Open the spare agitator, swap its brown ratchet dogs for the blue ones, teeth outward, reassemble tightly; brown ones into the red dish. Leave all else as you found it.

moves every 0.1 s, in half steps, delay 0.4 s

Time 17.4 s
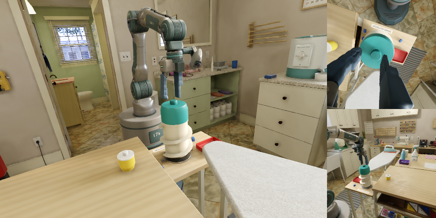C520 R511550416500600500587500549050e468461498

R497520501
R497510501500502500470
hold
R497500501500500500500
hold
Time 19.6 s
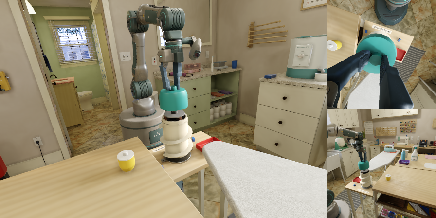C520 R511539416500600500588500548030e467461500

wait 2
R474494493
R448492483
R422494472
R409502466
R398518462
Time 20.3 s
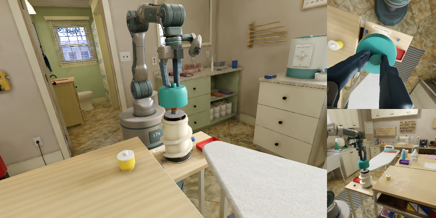C520 R509538415500600500587500548030e467461500

R390532459
R389546458
R390554459
R394562461
R399568464
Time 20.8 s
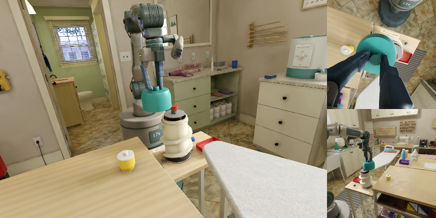C520 R487540407501600500587499548030e462461497

R404574467
R411574468
R424574473
R441570479
R467562489
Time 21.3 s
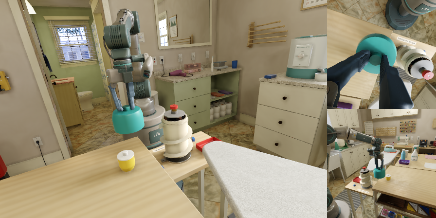C520 R459556395501600500588499548030e456465485

R490550497
R504532502
R503514504
R501504503
hold
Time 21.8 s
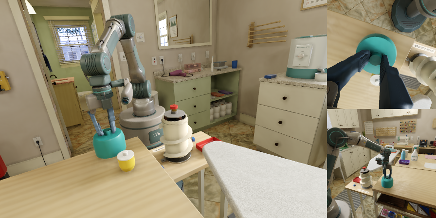C520 R443575389500600500588500548030e452469474

hold
R501498503
hold
hold
hold
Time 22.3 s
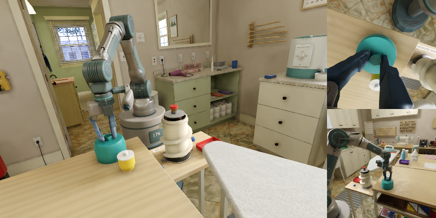C520 R443579389500600500588500548030e451470473

R501496503
hold
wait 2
R499498502500500500520
hold
hold
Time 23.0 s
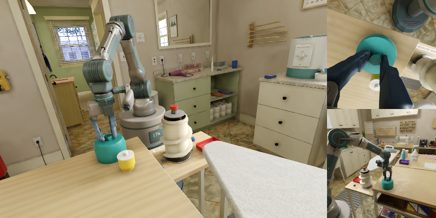C520 R444579389500600500588500548030e452470474

hold
R500496504
R503492506
R506486506
R504472505
R504458505500506500500
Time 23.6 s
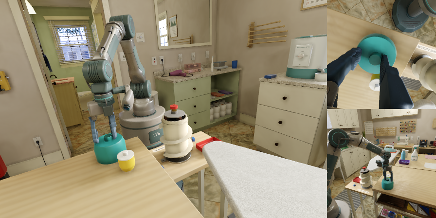C520 R443579389500600500588500548050e452470474

R516454509500528500500
R534460513500554500500
R551464518500576500500
R563466526500592500500
R573468529498604500500
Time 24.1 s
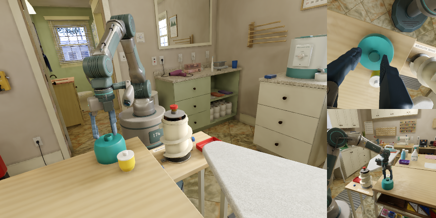C520 R446571390500600500591500540050e453468477

R579472531498610500500
R585476531500612500500
R588478532500614500500
R590480533499614498500
R589480535498612499500
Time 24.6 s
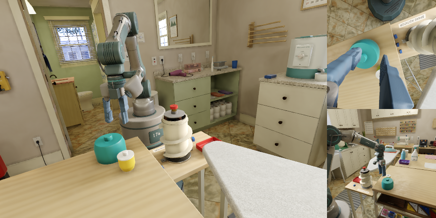C520 R463563396499600500590500457050e458464486

R587482533498612499500
R583486531500612500500
R574488527500606498500
R564488526500598498500
R552490522499582498500
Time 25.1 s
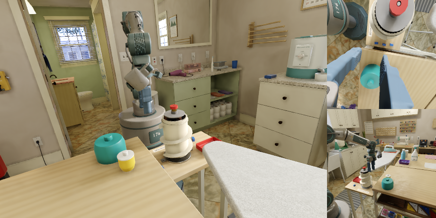C520 R485558404499600500518500402050e464462492

R539492517500562500500
R520496510500534500500
R506498503
hold
hold
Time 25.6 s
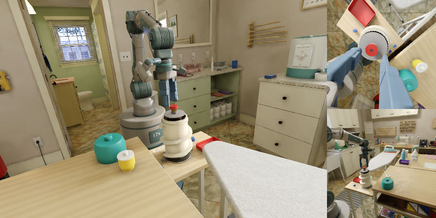C520 R502556410500600499436499423050e468462494

hold
R500504503
R499512504
R499520504
R500524503
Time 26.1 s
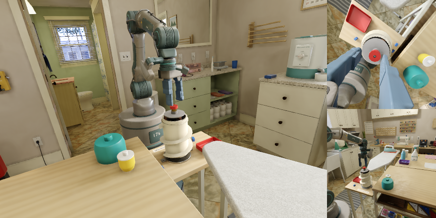C520 R504556411499600500429499430050e468462494

R501518504
R503508506500500500472
R501500504
hold
hold
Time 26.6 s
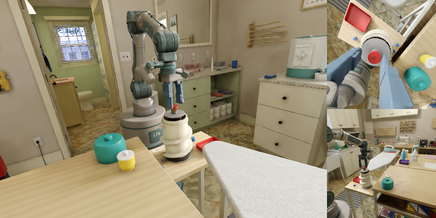C520 R504561411499600500429500429050e468463493

hold
R499498501
hold
hold
R500498500501480499500
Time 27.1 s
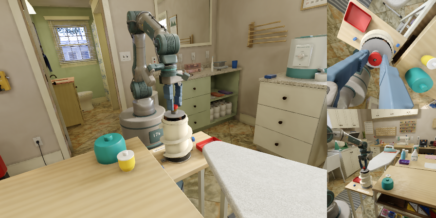C520 R504562411499600500429499429032e468463493

R503498497501456499500
R507498496501426499500
R512498496502402499500
R514498497502390499500
R515498502502386499500
R514500505502384500500
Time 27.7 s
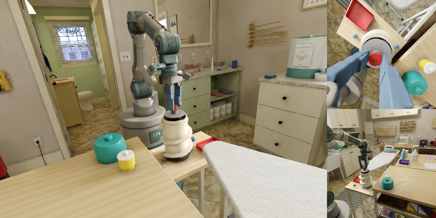C520 R505562411499600500446499416031e469463492

R515500508502384500500
R513500511504384501500
R510500514504384500500
R507500515503386500500
R504500517503386501500
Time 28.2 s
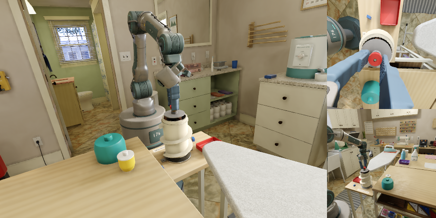C520 R509561411500600499545499411031e470463492

R500500517503384501500
R499500518502384502500
R495500518502384502500
R491500516501384502500
R488500514501384503500
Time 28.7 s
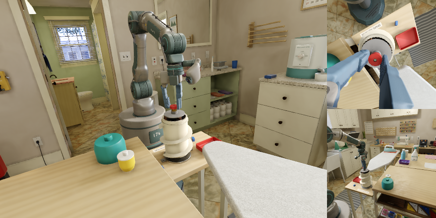C520 R511561414501600499600499496031e470463494

R487500512502384501500
R484500509501384502500
R483500506501384502500
R484500501500386502500
R484500498500386502500
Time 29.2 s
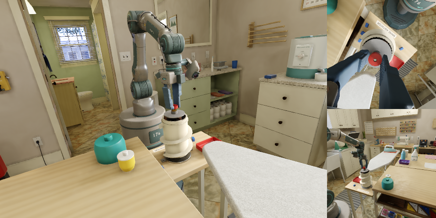C520 R509561418501600500541500591031e468462497

R485500495500384502500
R486498491499384502500
R490498490499384502500
R492498488500386500500
R494498489501396502500
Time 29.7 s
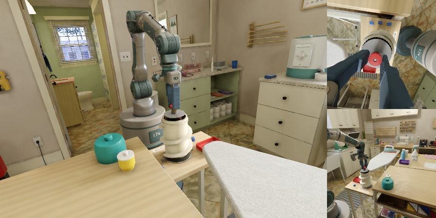C520 R505561418501600500448500586031e467461497

R497498490500412500512
R497498494500446500500
hold
hold
R499498504498508500500
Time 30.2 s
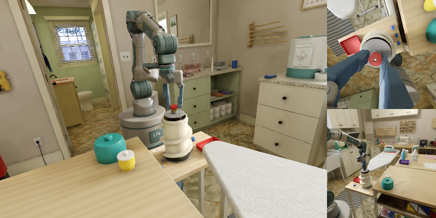C520 R503561414500600500400500501031e467462495

R499498510498546502500
R498498516500590500500
R502498520500612500500
R506498521500618500500
R511498519500618500500
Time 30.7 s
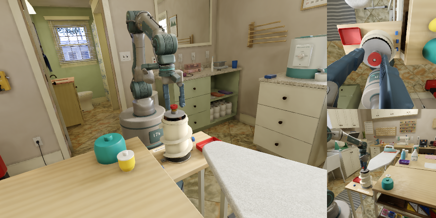C520 R503561414500600500400500499044e467462496

R515498514500620500500
R518498510500620500500
R519498506498620499500
R518498501498620499500
R518498497500618500500
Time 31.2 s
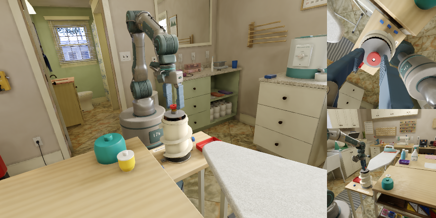C520 R504562418500600500442500581044e467461498

R517498493500618500500
R516498491499620498500
R511496488497620499500
R508496485497620500500
R505498484498618499500
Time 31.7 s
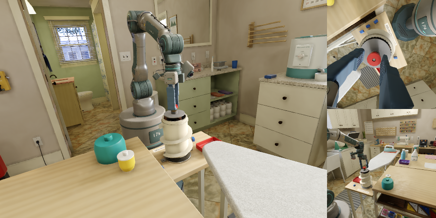C520 R510562418499600500547500588044e469462496

R500498481498618499500
R494498481500620500500
R492498483498620500500
R489498487498618501500
R484496491498618501500
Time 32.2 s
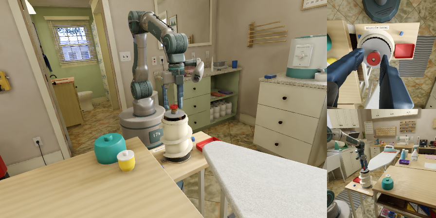C520 R512562414500600500600500497044e471463492

R481496493500620500500
R480496498498620499500
R480498504497618501500
R481498508500616502500
R485498512500608500500
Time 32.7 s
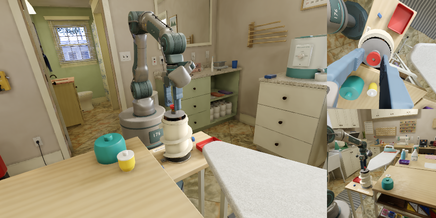C520 R509561409500600500531500405044e470464490

R490496512500594500478
R495496510498556501500
hold
R500498503500502500500
hold
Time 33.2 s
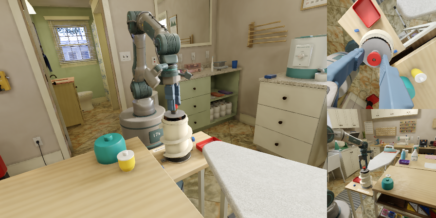C520 R504561411501600500441500419044e468463493

hold
hold
hold
R506498497503454500500
R511498494503406500500
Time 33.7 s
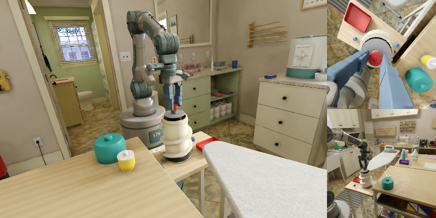C520 R504561411500600499429499430032e468463493

R515498496502386499500
R517498498501382497500
R517498502501380498500
R516498506502382498500
R515498509502382500500
R512500512502380501500
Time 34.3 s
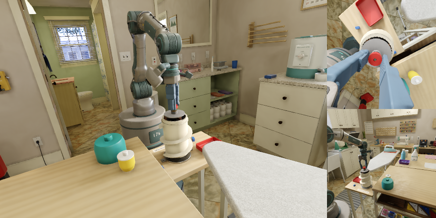C520 R506561410499600499487499401032e470463492

R511500515504380501500
R507500518504380502500
R503500519503382501500
R499500519501382502500
R495500518500380502500
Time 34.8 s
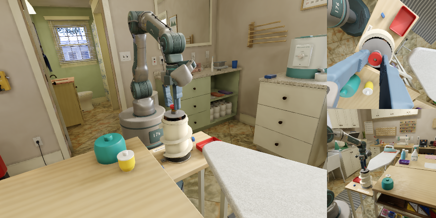C520 R510561412500600499583499445032e470463492

R493500517502380502500
R489500515501380503500
R486500512500380503500
R484500509501380501500
R482500505501380502500
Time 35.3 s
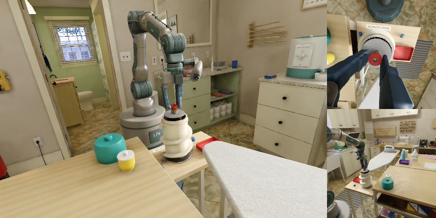C520 R511561416501600500581499559032e469462495

R482500501500380500500
R482498499500382500500
R483498495500382502500
R484498491499380502500
R488498489499380502500
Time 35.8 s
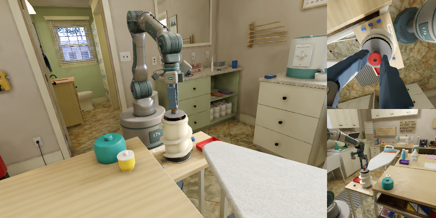C520 R507561418501600500494500600032e467461497

R491498487500384500500
R495498487500392500500
R496498489498406501512
R499498492498444500500
hold
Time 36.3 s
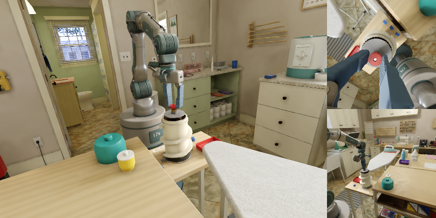C520 R503561416500600500408500539032e467462496

hold
R499498504500508500500
R499498510500546500500
R498498518498588500500
R500498522498612500500
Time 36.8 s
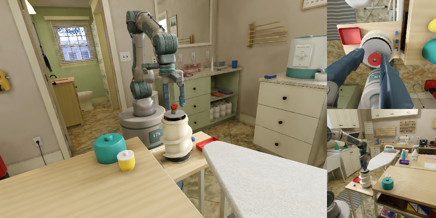C520 R503561413500600500401500485044e467462495

R504498522500618500500
R512498517500620500500
R515498514500620500500
R518498510500620500500
R519498506500620500500
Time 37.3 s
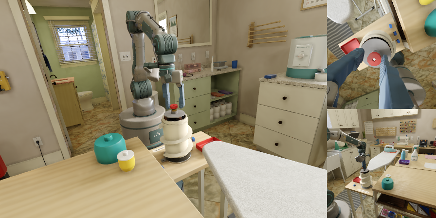C520 R503561417500600500413500549044e467461498

R518498501498618499500
R518498499498618498500
R517496495500620498500
R515498490500620500500
R512498486500620500500
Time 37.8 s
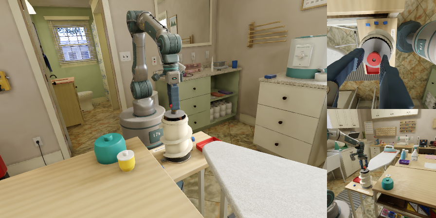C520 R508561419499600500505500600044e468461497

R509498484497618500500
R503496483497618501500
R499498483498620499500
R496498482498620500500
R492496483498618500500
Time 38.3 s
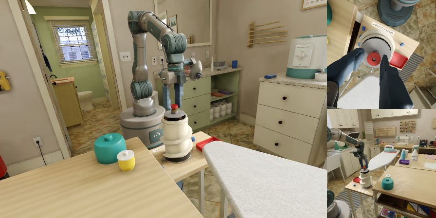C520 R512561415500600500596500530044e470463494

R487496488498618501500
R485498491498620501500
R481498493499620499500
R480498498498620499500
R480496504499618502500
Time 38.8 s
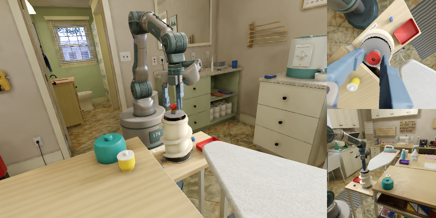C520 R511561411500600500577500436044e471464491

R481496508500616502500
R485498510500608500500
R490498512500594500478
R496496509498556501500
hold
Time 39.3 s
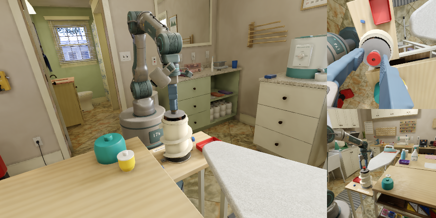C520 R506561410500600500477500403044e469463491

R500498503500502500500
R499498501
hold
hold
R504498499501454499500
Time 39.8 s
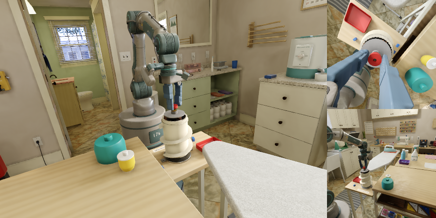C520 R504561411500600499429500430032e468463493

R511498494503406500500
R513498494503386500500
R514498497502382499500
R515498502501380498500
R516498506502380498500
R515498509502382498500
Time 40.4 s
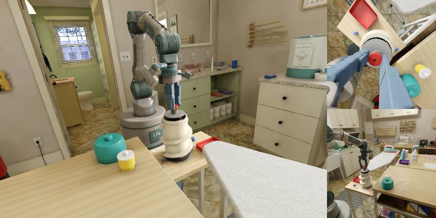C520 R506561410499600500466500406032e470463491

R512498512503382499500
R509500514503380500500
R506500516503380500500
R502500517503380501500
R498500517502380501500
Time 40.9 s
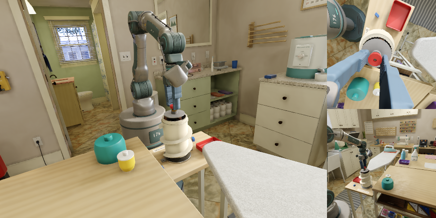C520 R510561411500600499569499427032e470463492

R495500516502380502500
R491500515502380502500
R488500512501380503500
R486500512500382503500
R484500509500382503500
